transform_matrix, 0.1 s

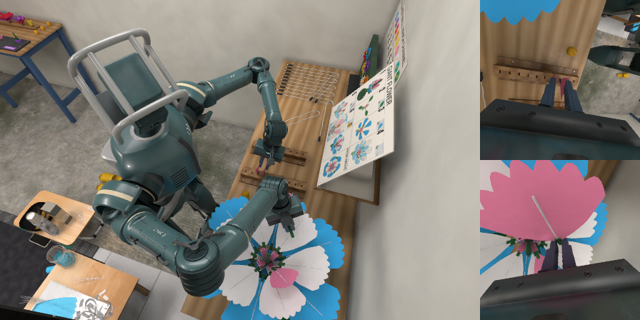R 488 -74 1043, 32 -8 -94, 84 48 25, 9. L 346 188 981, -16 -7 -99, -99 6 15, 17. Base. Camera 453 -434 1877, -19 56 -81, 96 28 -3
right matrix: -0.429 0.843 0.325 0.488 0.875 0.477 -0.082 -0.074 -0.224 0.249 -0.942 1.043; gripper: 0.009
left matrix: -0.052 -0.986 -0.156 0.346 -0.995 0.064 -0.071 0.188 0.080 0.151 -0.985 0.981; gripper: 0.017
base: 0.000 0.000 0.000

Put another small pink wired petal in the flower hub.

right matrix: -0.634 0.718 0.289 0.480 0.728 0.680 -0.091 -0.098 -0.262 0.153 -0.953 1.036; gripper: 0.000
left matrix: -0.205 -0.971 -0.122 0.330 -0.963 0.179 0.200 0.189 -0.173 0.159 -0.972 0.968
